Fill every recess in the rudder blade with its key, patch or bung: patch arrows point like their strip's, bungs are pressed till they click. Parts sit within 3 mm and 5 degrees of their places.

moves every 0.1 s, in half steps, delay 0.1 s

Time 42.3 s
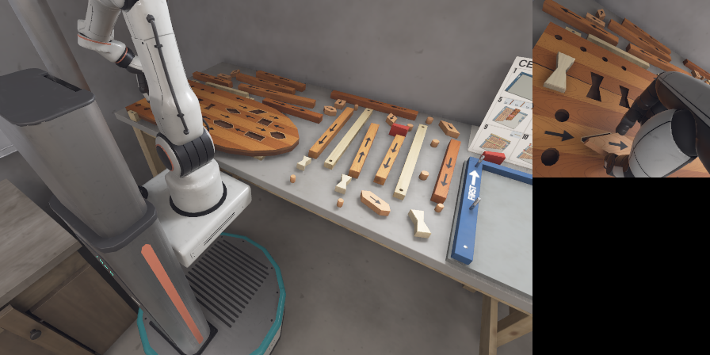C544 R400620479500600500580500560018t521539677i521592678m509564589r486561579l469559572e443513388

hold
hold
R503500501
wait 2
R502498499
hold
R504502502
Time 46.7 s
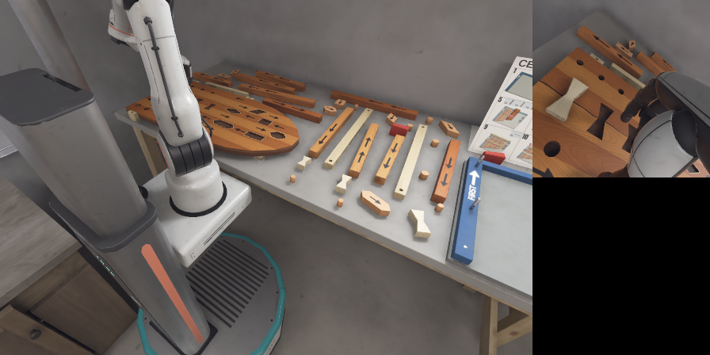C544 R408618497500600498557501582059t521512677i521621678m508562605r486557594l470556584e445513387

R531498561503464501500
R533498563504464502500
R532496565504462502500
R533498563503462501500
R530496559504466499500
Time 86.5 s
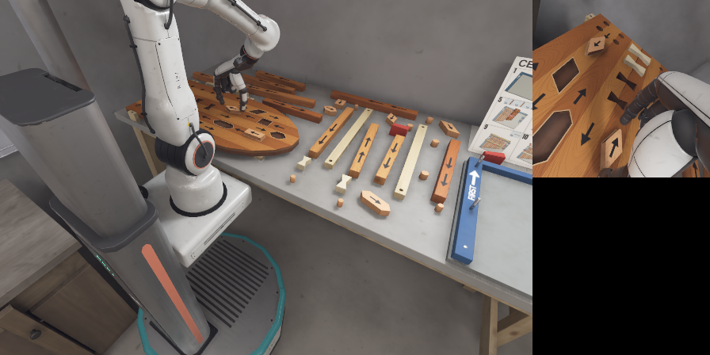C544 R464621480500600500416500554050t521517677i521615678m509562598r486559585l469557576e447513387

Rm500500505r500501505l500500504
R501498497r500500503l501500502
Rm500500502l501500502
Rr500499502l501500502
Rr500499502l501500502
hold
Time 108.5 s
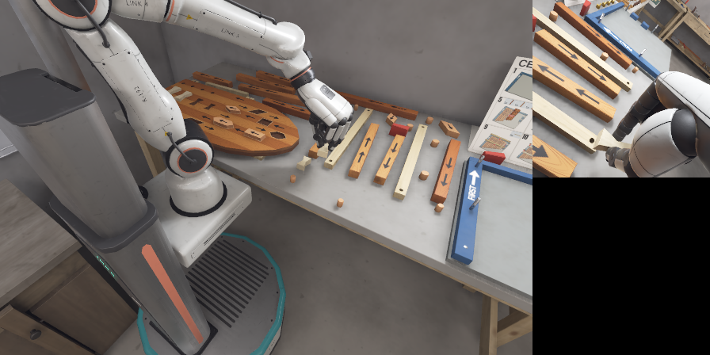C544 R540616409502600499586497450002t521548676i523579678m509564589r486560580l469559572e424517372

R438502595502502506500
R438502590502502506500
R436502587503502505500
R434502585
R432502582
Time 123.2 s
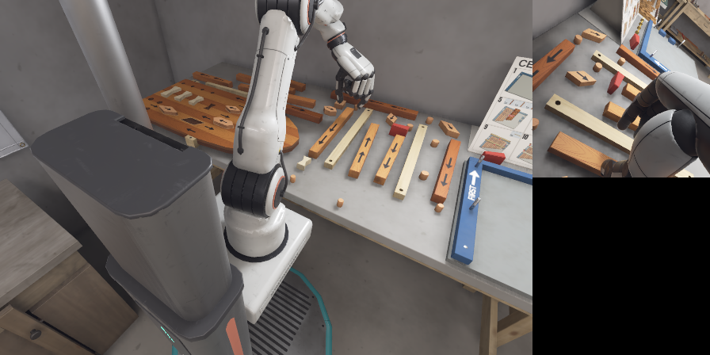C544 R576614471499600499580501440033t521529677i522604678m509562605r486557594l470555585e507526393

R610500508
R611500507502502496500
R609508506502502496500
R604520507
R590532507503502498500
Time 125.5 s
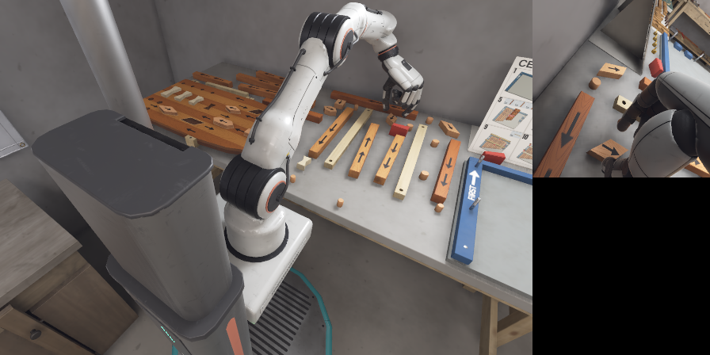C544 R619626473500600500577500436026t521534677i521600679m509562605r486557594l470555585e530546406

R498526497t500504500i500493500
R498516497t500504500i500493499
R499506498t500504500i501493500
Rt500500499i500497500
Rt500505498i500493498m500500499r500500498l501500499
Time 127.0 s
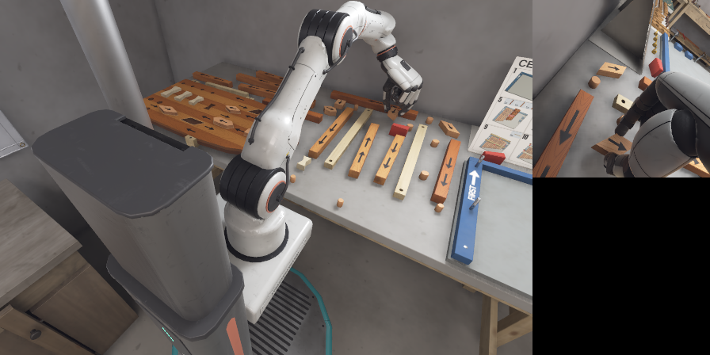C544 R618624473500600500578500438015t521540676i522589678m509562594r486558583l470558575e529544405

R429466500500474500500m500501497r500502498l500501498
R413486501500468500500
R403496501500466500500t502514497m500502498r499502499
R403498501500466500500
R403498501500464500500
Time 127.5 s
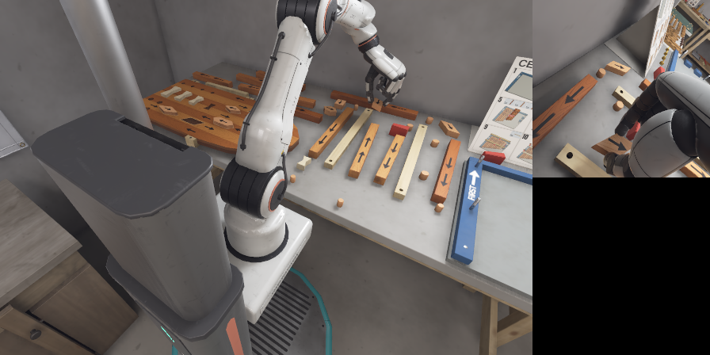C544 R598616474501600501591500459016t521540676i522589678m509564590r486560580l469559573e515529394

R403498501499464503500
R403496501499464503500
R405498499501466502500
R402498499501466502500
R403498501499464503500
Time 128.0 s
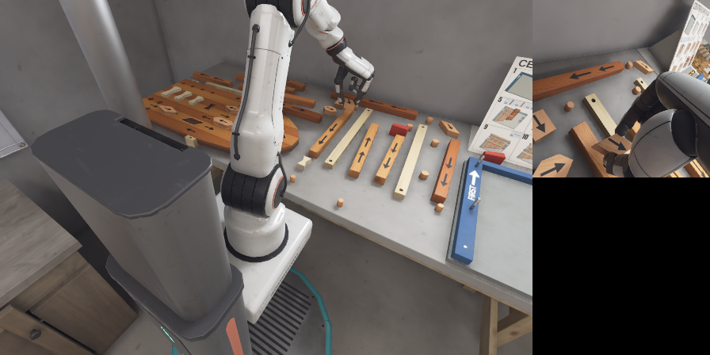C544 R574616475501600500599499489016t522540676i522590678m509564589r485560580l469559572e502519380

R403498501499464503500
R405498499501464502500
R405496499501464502500
R403496501499464503500
R404498502499464503500
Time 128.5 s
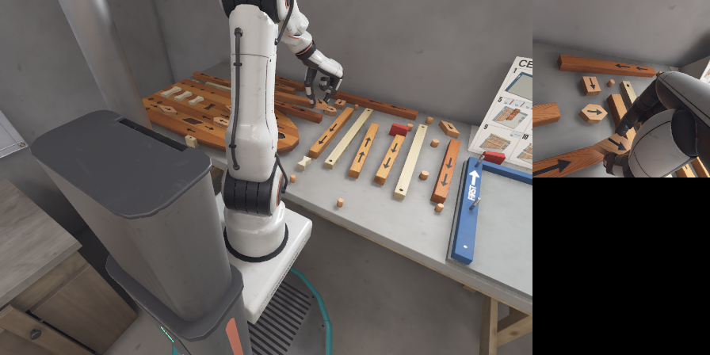C544 R544616476501600500596499527016t522540676i522590678m509564589r485560580l469559572e494515367

R404498502500464504500
R404498502500466504500
R403498501499464503500
R404498502499464503500
R404498502500464504500
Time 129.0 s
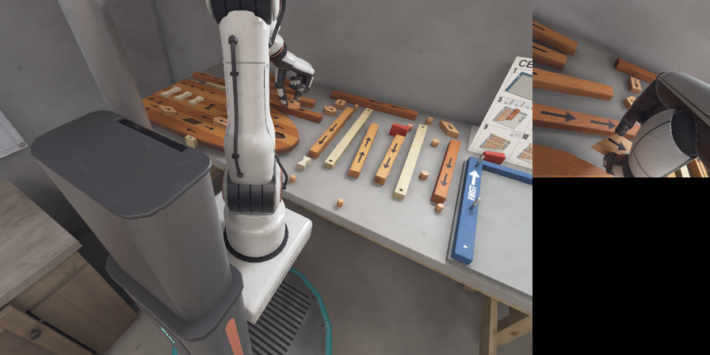C544 R517616477501600500582499557016t522540676i522590678m509564589r485560580l469559572e491513357

R404498502500464504500
R408502502500466504500
R423510502499472503500
R442518502499478503500
R468518502500486504500
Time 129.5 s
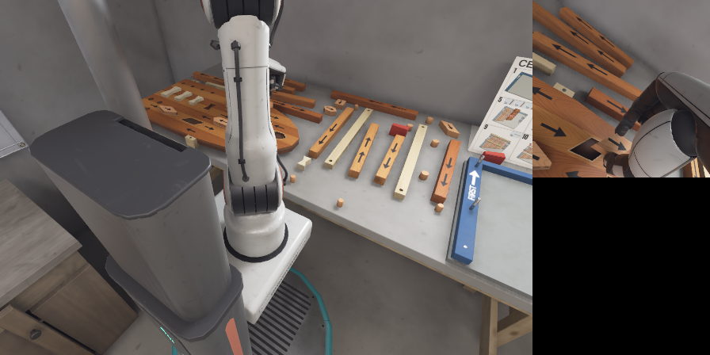C544 R492617478501600500560500580016t522540676i522590678m509564589r485560580l469559572e490513353

R488512500
hold
R503498501501500502500
hold
R502498499
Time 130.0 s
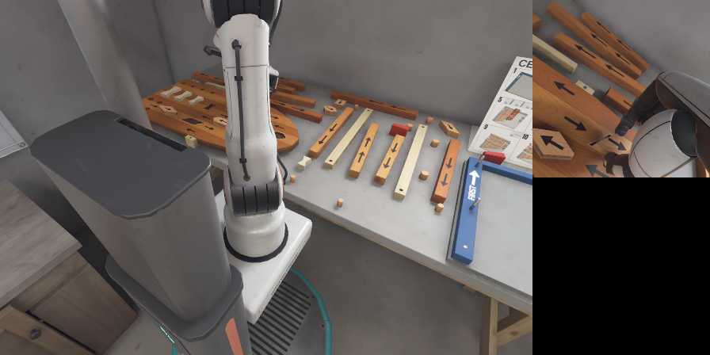C544 R487620478500600500554500584016t522540676i522590678m509564589r485560580l469559572e490513354

hold
hold
R503498498
hold
R503500498
hold
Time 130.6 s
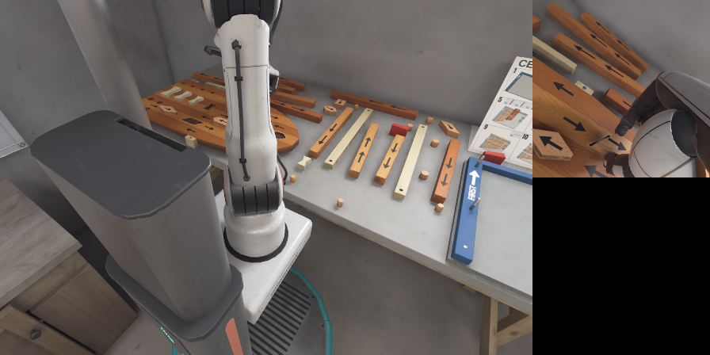C544 R488620478499600500554500584016t522540676i522590678m509564589r485560580l469559572e490513354

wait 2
R503500501
R504502502
R505504504500498500500
R505506504
R505508504t500510497i501490497r500501499
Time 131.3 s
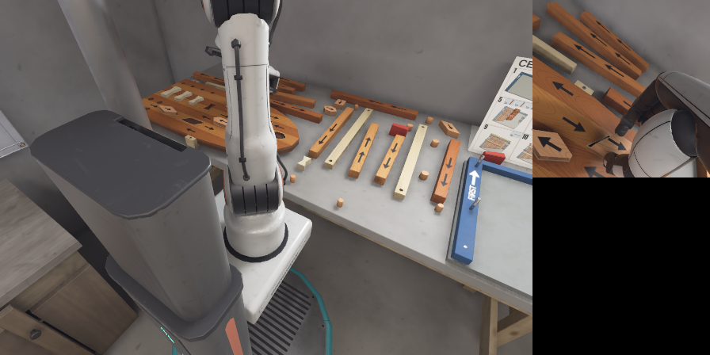C544 R488621479499600500554500584010t522544676i523585677m509564589r485560580l469559572e490513355

R504508502t499500500i500498500
R502498499t499497501i499504502m500499503r500500501l501499501
Rt499499501m500499505r500499503l501499503
Rt499501501i500500501m500499506r500498504l501498504
Rt499503500i500497500r500499504
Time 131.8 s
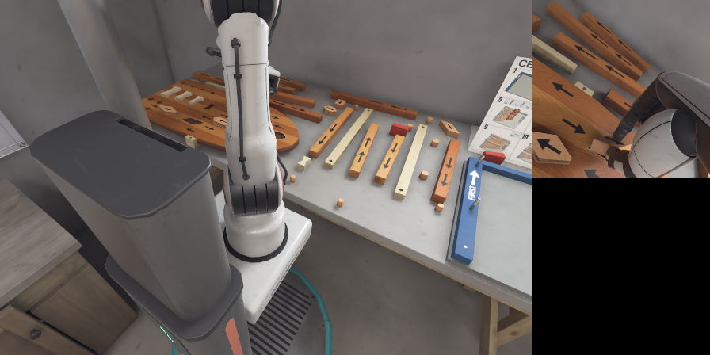C544 R489621479499600500554500584004t522547675i523582677m510563591r486560581l469559574e490513356

Rm499499503l501499502
Rt500504499i500497499
Rr500500501l501500501
Rt500501500i500501500m500500503r500500503l501500502
Rt500498501i499506501m500500507r500497505l500500504
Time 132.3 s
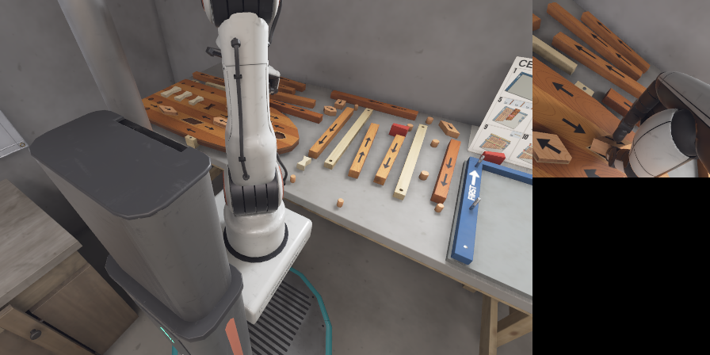C544 R489621479499600500554500584001t522548676i523579677m509562596r486559585l470557577e490513356

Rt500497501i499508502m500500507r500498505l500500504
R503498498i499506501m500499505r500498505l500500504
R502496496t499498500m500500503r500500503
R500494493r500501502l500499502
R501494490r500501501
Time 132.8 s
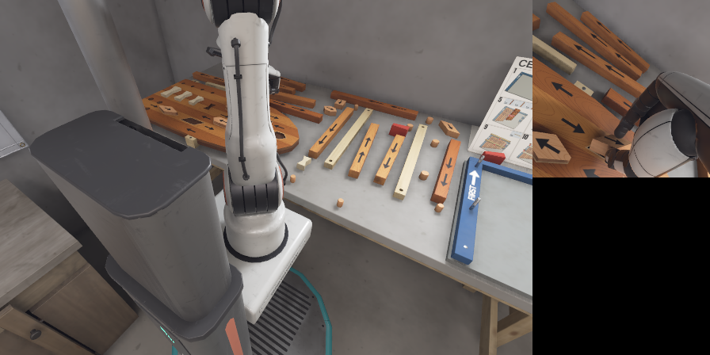C544 R489621479499600500554500584007t522545677i522587678m509561605r486556593l469557583e490513355

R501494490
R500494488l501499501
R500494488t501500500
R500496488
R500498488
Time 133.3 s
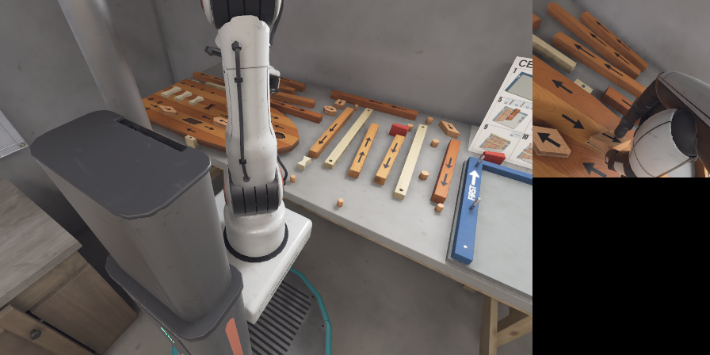C544 R488620477499600500554500584009t521545676i522587678m509562605r486557594l470555585e490513352

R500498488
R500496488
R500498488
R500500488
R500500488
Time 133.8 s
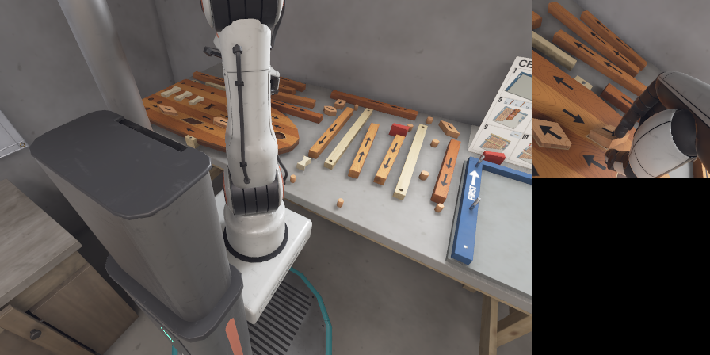C544 R488620474499600500554500584009t522545676i522587678m509562605r486557594l470555585e491513350

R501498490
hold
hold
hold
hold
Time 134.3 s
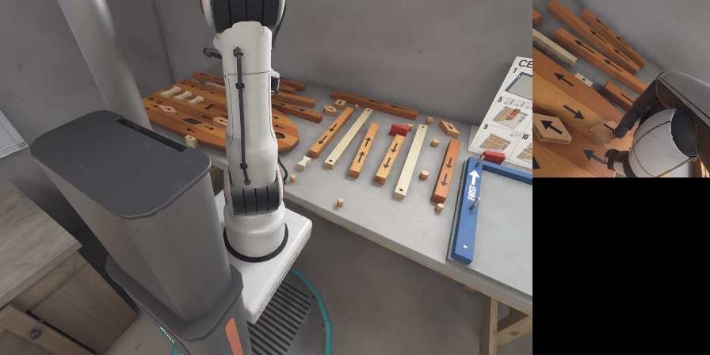C544 R488620472500600500554500584009t522545676i522588678m509562605r486557594l470555585e491513348

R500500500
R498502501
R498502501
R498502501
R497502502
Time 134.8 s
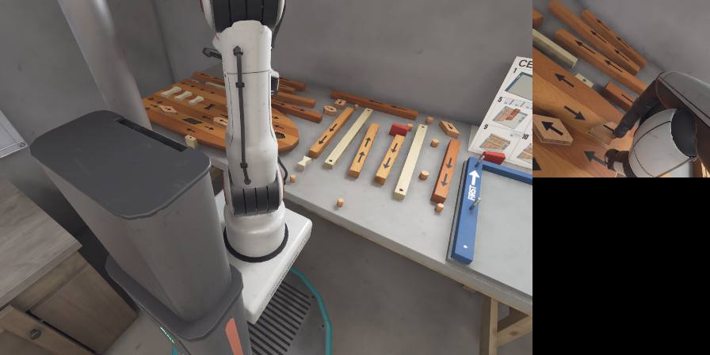C544 R488620473500600500554500584009t522545676i522588678m509562605r486557594l470555585e491513349

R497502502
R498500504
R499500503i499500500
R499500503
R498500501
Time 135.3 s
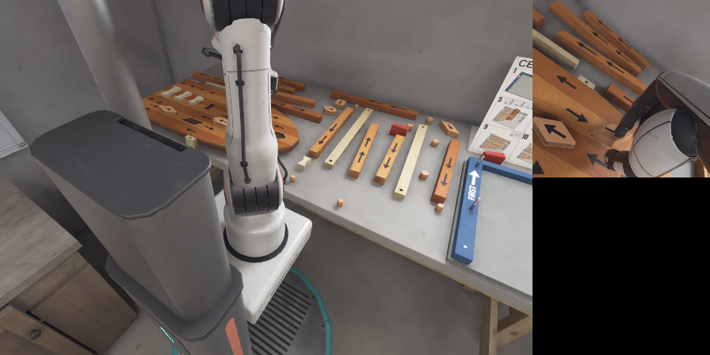C544 R487620474500600500554500584009t522545676i522588678m509562605r486557594l470555585e491513350

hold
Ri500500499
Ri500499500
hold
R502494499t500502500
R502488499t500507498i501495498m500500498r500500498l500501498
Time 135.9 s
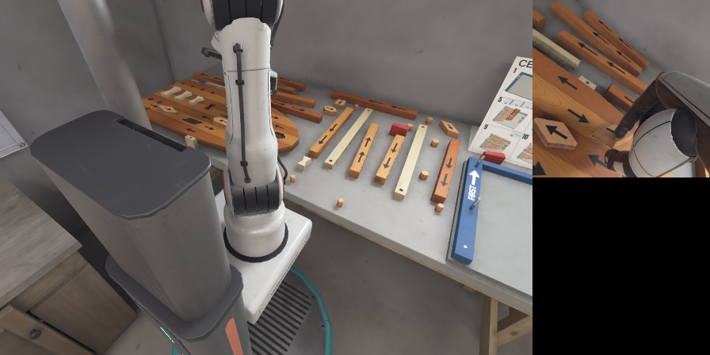C544 R486620474499600500554500584008t522545676i522587678m509562605r486557594l470555585e490513351

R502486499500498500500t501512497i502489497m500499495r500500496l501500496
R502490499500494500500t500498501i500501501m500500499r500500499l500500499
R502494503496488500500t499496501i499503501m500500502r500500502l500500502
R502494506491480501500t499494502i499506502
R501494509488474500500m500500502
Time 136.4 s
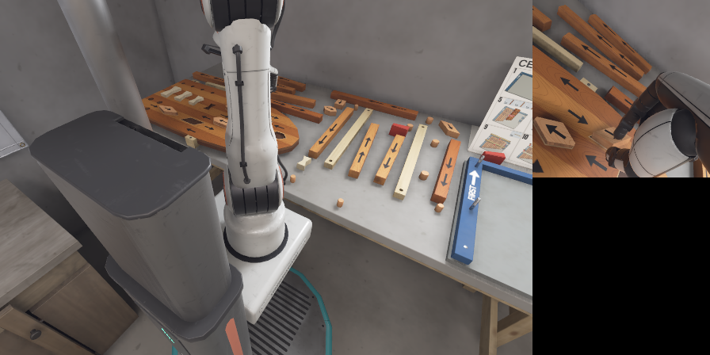C544 R486618475499600498548502588004t522548676i522584678m509561604r486557593l470555584e491513350

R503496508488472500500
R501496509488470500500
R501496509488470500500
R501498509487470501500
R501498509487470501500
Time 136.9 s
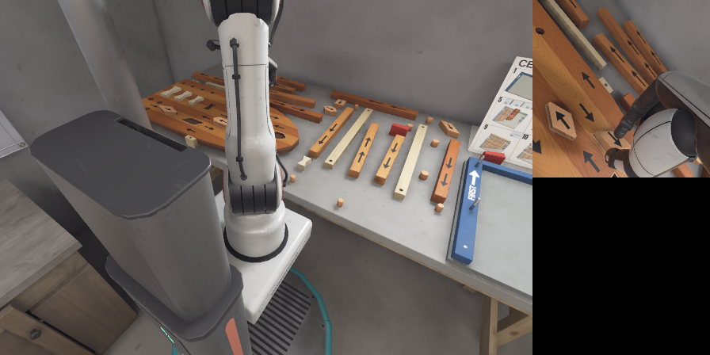C544 R486617477502599485522514597006t521547677i522586679m509561605r486557594l470556585e490513355

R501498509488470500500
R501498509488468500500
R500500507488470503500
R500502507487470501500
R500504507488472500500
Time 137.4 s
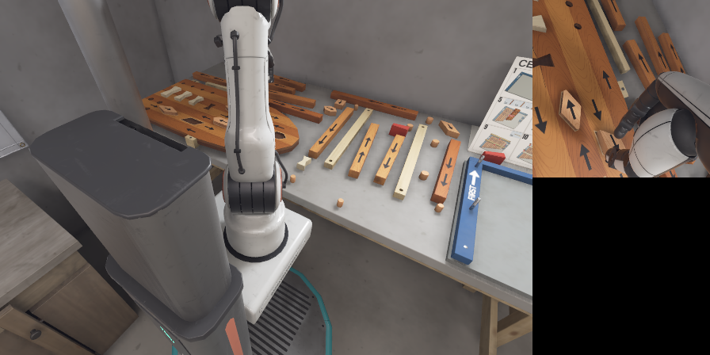C544 R486617479507596474493526596006t521547677i522586679m509561605r486557594l470556585e490514365

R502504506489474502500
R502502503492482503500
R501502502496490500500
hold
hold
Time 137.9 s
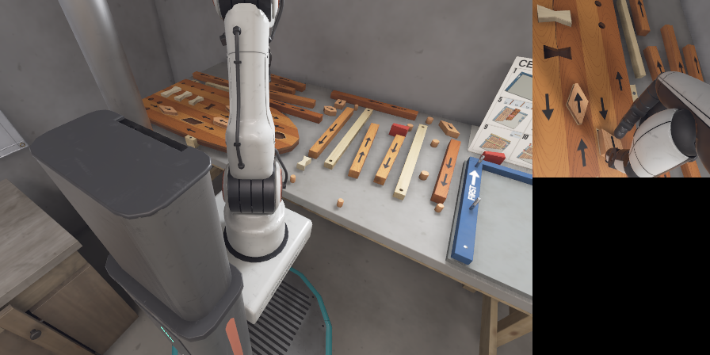C544 R486619481512594468476534591006t521547677i522586679m509561605r486557594l470556585e491516373

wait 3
R500500500
R498502501501498502500
R497504502
R498504501
R499504498
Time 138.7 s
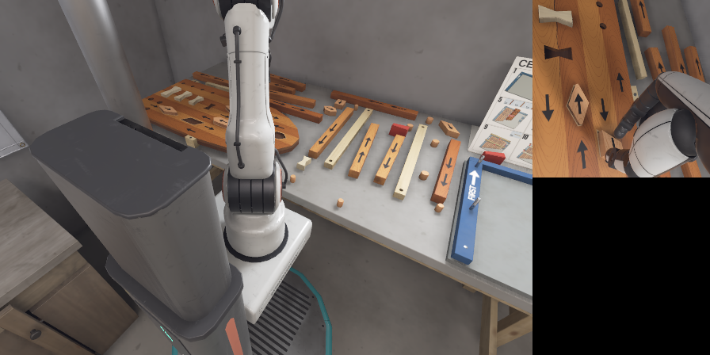C544 R486619481512594469475533591006t521547677i522586679m509561605r486557594l470556585e491516374

R501504497
R501504497
R502502496
R501502494
hold
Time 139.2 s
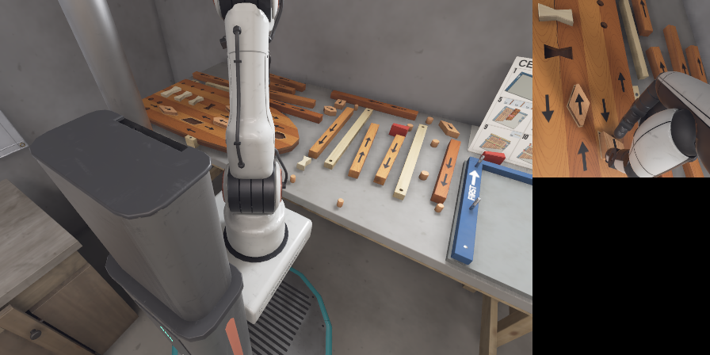C544 R486621481512594469475533591006t521547677i522586679m509561605r486557594l470556585e491516374

R501502497
hold
R502502496
hold
R502500496
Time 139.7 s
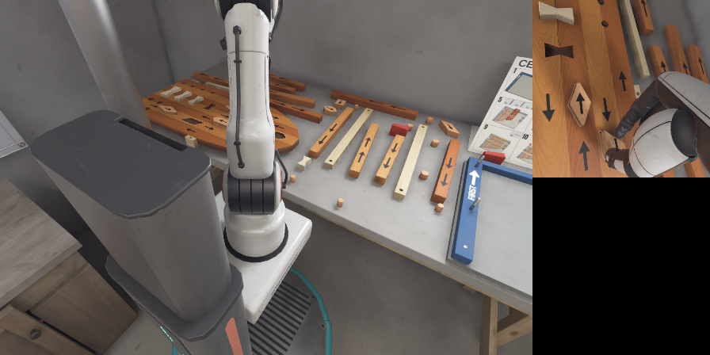C544 R486622481512594469475533591006t521547677i522586679m509561605r486557594l470556585e491516374

R502502496
hold
hold
R501498497
Ri499500499
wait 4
Rt500505500i500497501
hold
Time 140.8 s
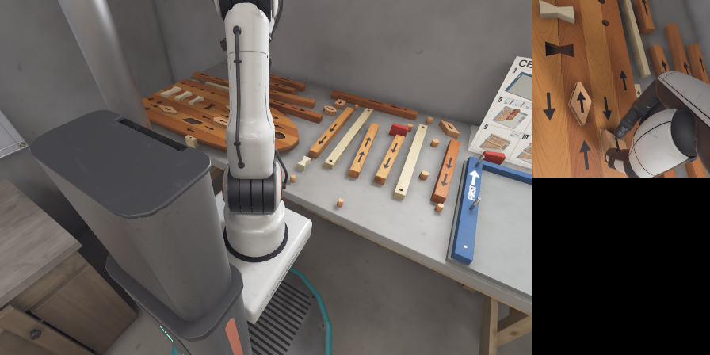C544 R486622481512594469475533591006t521547677i522586678m509562606r486557594l470556585e491516374

Rt500506500i500495500
Rt500506500i501493500
Rt500505500i501493500
Rt500500499i501493500
Rt501504498i501495498
